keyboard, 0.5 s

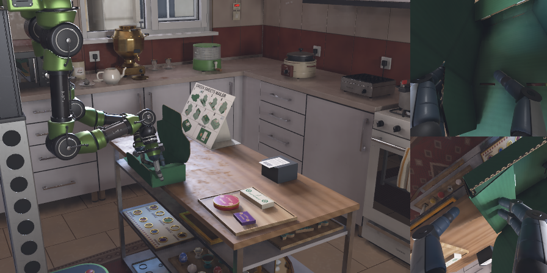R -190 756 1819, 21 92 33, -12 -31 94, 70, tips 0 -44 145, 12 43 146, -12 43 147. L -224 798 2063, 70 43 -57, -71 49 -50, 61, tips 0 36 145, 12 -45 147, -12 -39 147. Base. Camera 1631, 0 32 95, 100 0 0

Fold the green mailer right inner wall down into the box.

R> d10 f5 w11 k6 q10 l1 x11 thumb 0 7 0 index 0 2 0 middle 0 -6 0 L> z3
